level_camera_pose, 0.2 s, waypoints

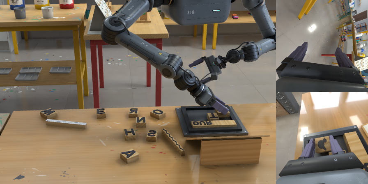R 346 713 1425, 79 62 4, 5 0 -100, 49. L 285 718 1811, -87 49 8, -33 -70 63, 94. Base. Camera 760, 0 41 91, 100 1 0
R587678606579562504505500400049 L571680703413549508467430563094 B500500500

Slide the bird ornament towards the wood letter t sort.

R587678602578562504505500400038
